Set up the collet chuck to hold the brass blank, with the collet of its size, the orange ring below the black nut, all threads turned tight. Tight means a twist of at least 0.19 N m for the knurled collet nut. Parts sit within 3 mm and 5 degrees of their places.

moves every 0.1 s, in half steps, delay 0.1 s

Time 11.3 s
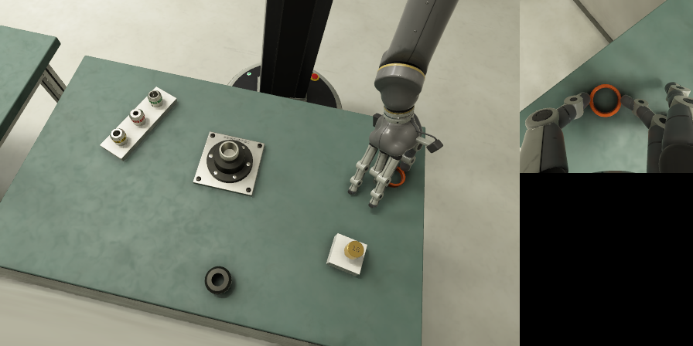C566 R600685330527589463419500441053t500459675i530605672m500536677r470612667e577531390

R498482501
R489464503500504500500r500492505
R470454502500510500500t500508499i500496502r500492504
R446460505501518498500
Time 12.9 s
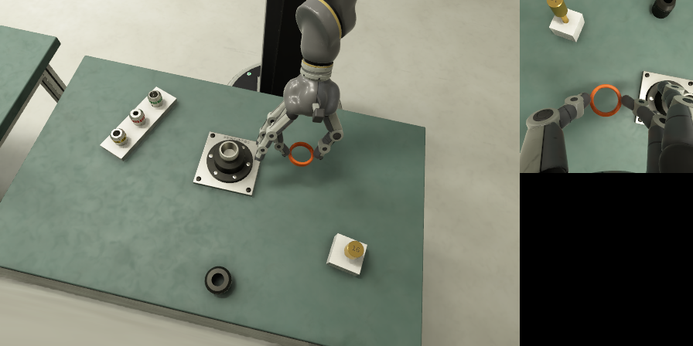C566 R536664334496589454401501510053t500460676i530595676m500536678r470595676e556513402

R400478507502532501500
R400478507500534500500
R403480505499532502500
R412482504499530502500
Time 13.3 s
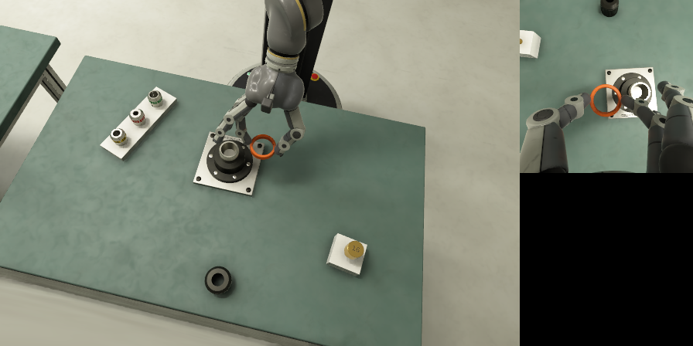C566 R513660336485589457406501535053t500460676i530595676m500536678r470595676e547510405

R422490505500526500500
R441506504500520500500
R462522502501512502500
R482528499501506502500
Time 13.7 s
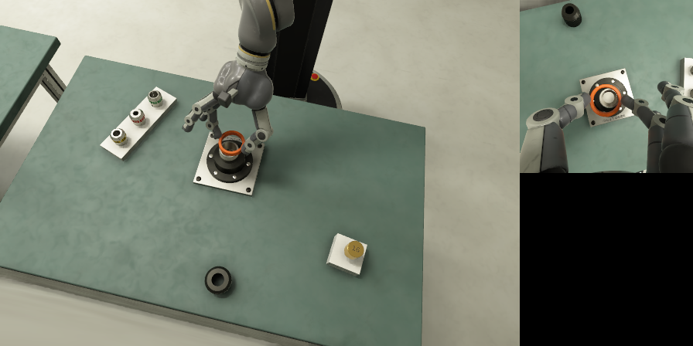C566 R498659337478589461414501551053t500460676i530595676m500536678r470595676e541511405

R494524498
R498514501
R499504502
hold
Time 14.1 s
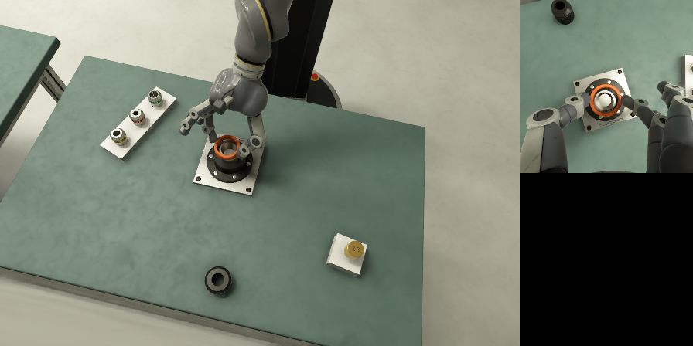C566 R496663337477589461415500552053t500460676i530595676m500536678r470595676e542515400

hold
R503506503498500499500
R505514504
R503518503498500499500
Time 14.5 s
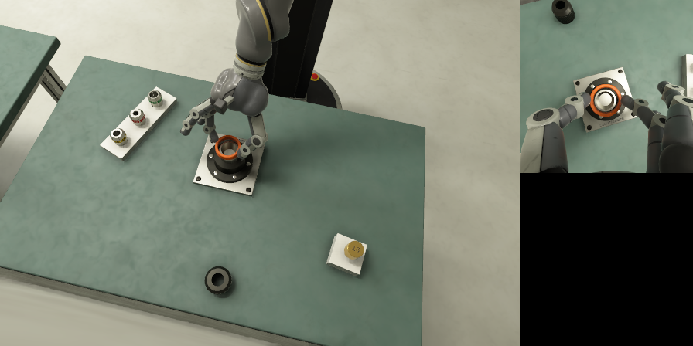C566 R497664338477589461415501552053t500460676i530595676m500536678r470595676e543515399

R500520500
R500526500
R500530500
R500526500
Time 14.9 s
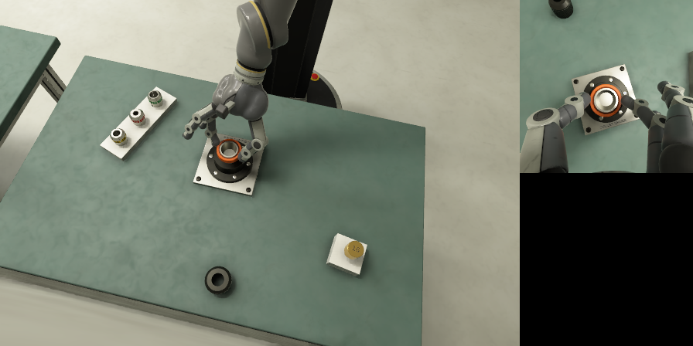C566 R497670338477589460415501552053t500460676i530595676m500536678r470595676e545519395

R500518500
hold
R500502500
hold
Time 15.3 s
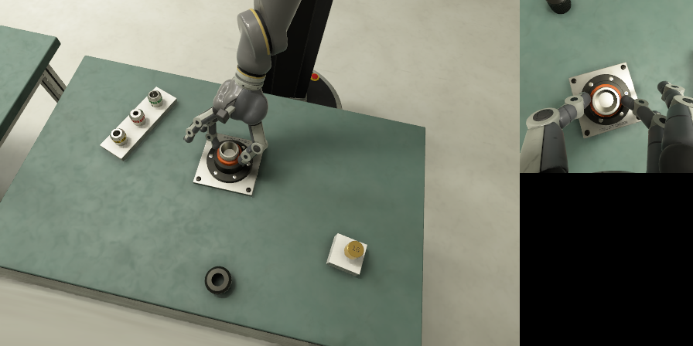C566 R497673338477589460415501552053t500460676i530595676m500536677r470595676e546522392

hold
Rt500504499m500495499
R500500500t500499500m500499500
Rt500498500m500501500
R500496500t500497500m500503500
R500484500t500497500m500504500
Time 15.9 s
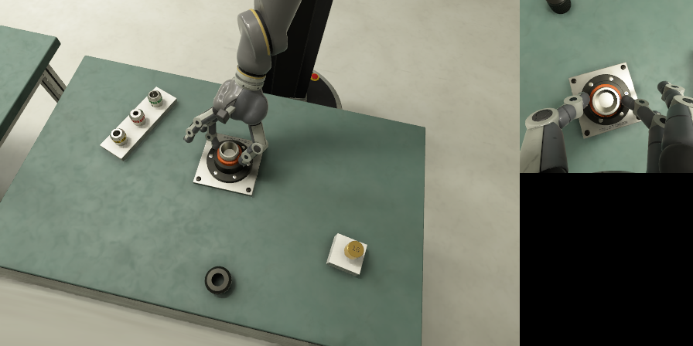C566 R497673338477589460415501552056t500458676i530595676m500537677r470595676e547522392

R496470501t500496500i500509496m500505500r500508496
R481454507498502501500i500516492r500516491
R461446512495502505500i500517491r500517491
R432464520489502509500i500516489r500516490
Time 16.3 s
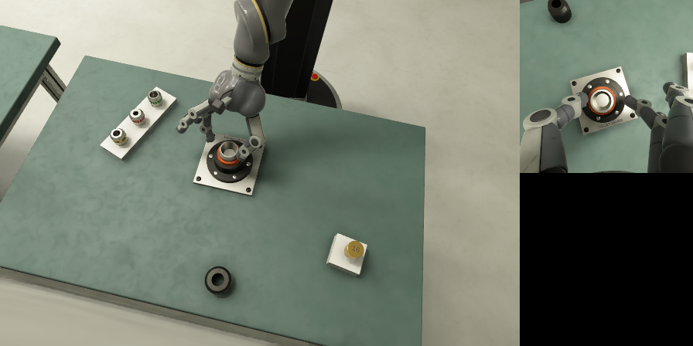C566 R494665338476588459415501553064t500455676i530606671m500542677r470605671e545518396

R407490527484504512500i500514489m500501500r500513490e495518480
R391508531482504513500i500511491m500501501r500511491e484540460
R382512535481506515500i500507494e472552452
R379514536480506517500i500504497r500505496e462562452
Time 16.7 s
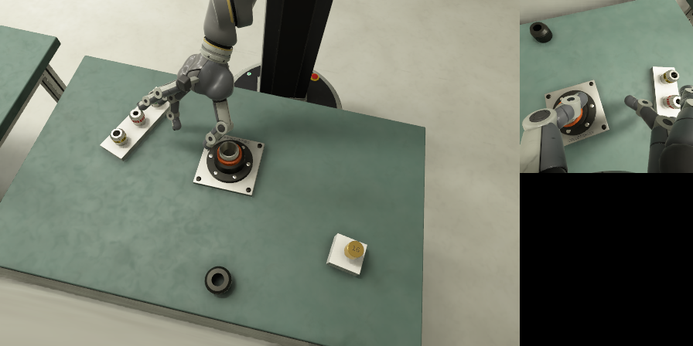C566 R473663344467580450416500555065t500454676i530622659m500543678r470621659e543520394

R382514535480504517500e451568455
R382514533480504517500e441572460
R384514533480506517500e435572467
R399514532483504516500
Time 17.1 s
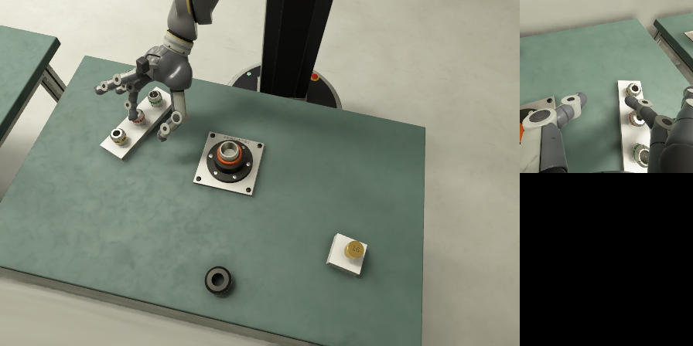C566 R447665351456568441418498558066t500454676i530625657m500543678r470624657e532533385

R420512525486502513500
R452518513491502508500
R477524506
R491516502497502503500
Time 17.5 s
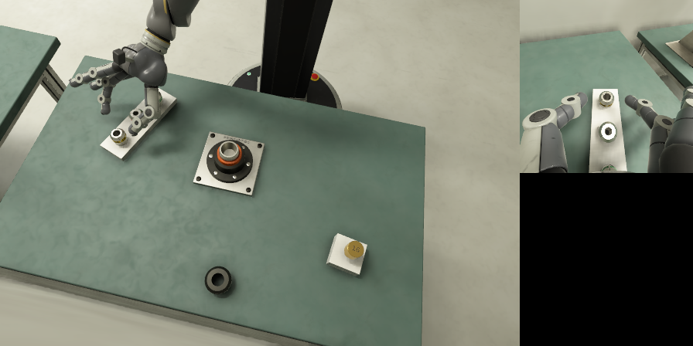C566 R432669355451559436419496559066t500454676i530625657m500543678r470624657e520545381

hold
hold
R502500501
hold
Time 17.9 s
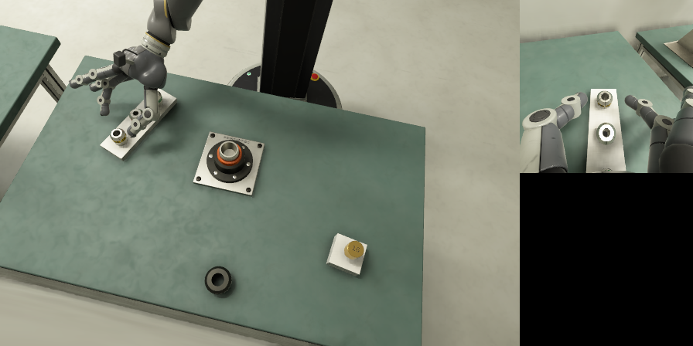C566 R431670356450558436420496560066t500454676i530625657m500543678r470624657e519549380

hold
R497510497t500505500m500495500
R492520491
R487530486t500505500m500495500
R486536484t500505500m500495500
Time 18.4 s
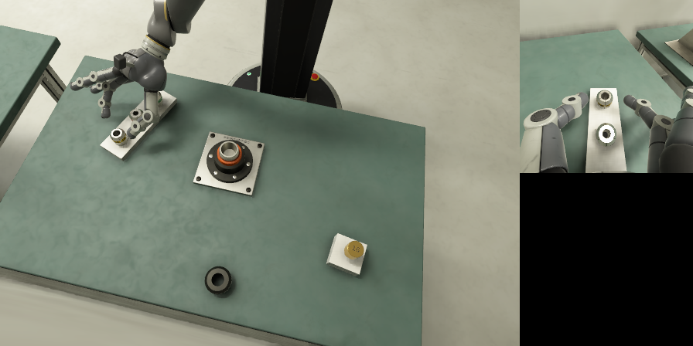C566 R431672355450558436420496560060t500457676i530625657m500540678r470624657e519551380

R489532487t500502500i500499501m500496499r500500501
R492524491t500505499i500495504m500491498r500496504
R497512495t500501500i500499500m500498500r500499500
Rt500504499i500499501m500495499r500499501
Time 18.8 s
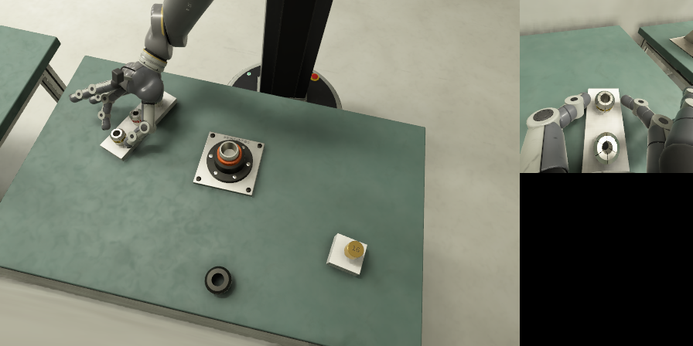C566 R428679352450558436420496560050t500461676i530623658m500535678r470624657e516558378

Rt500500501i500503497m500503501r500503497
hold
Rt500503501m500497501r500503497
Rt500512500m500489500
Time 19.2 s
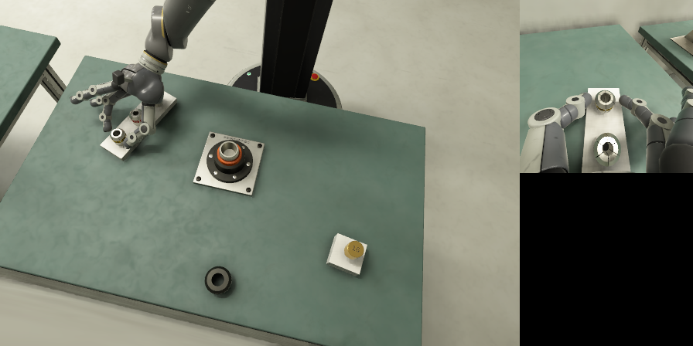C566 R428679352450558436420496560048t500462676i530623658m500534678r470622659e517558378

Rt500513500i500501500
Rt500504499i500500501m500495499r500503498
Rt500506498i500496504m500491497r500499500
Rt500510496i500493506m500484494r500495504
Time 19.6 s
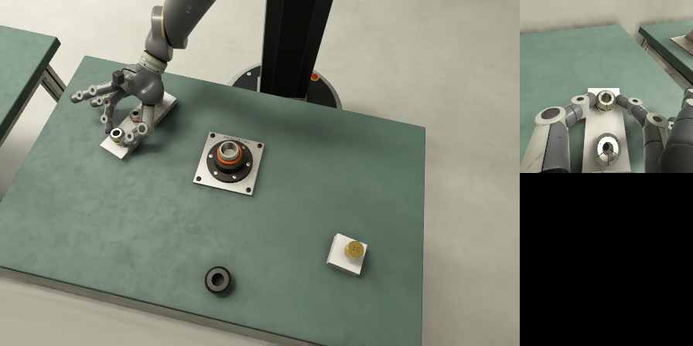C566 R428679352450558436420496560033t500470677i530626656m500526678r470622660e517558378

R500498500t500511496i500492507m500484494r500492506
R500486500t500512497i500492506m500483495r500492506
R500470500i500492506r500492506
R509450498500498500500i500492506r500492505
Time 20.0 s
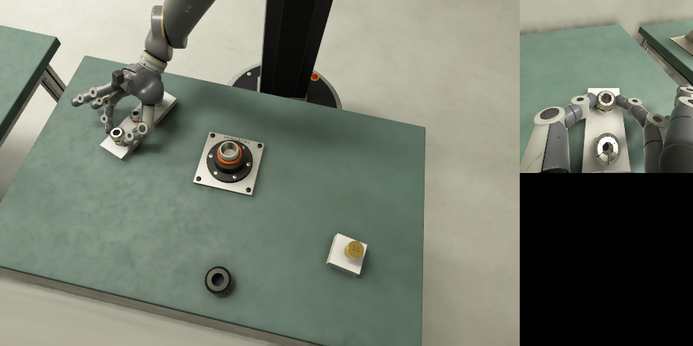C566 R428678352450558436420496560030t500471675i530617664m500525677r470615665e517557378

R523438498500496500500i500492505m500482494r500492505
R550444491500490500500t500510497i500492505r500492505e528436518
R577460487500484500500i500495503r500492505
R595474481500482500500i500494503r500492505
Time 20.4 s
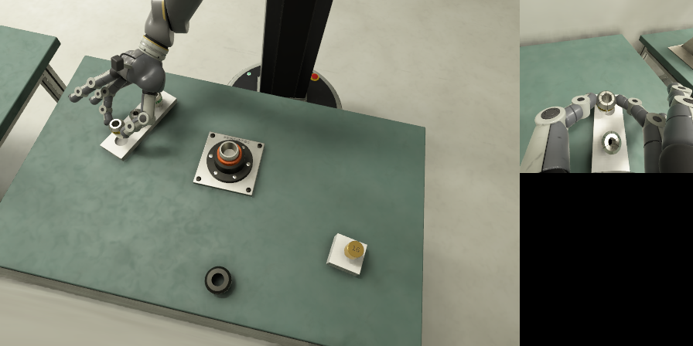C566 R434667351452558434418496557030t500472676i530607671m500525678r470606671e521545381

R606480478500480500500
R610480477500480500500
R610480479501478498500i500495502r500499500
R610480479501478498500
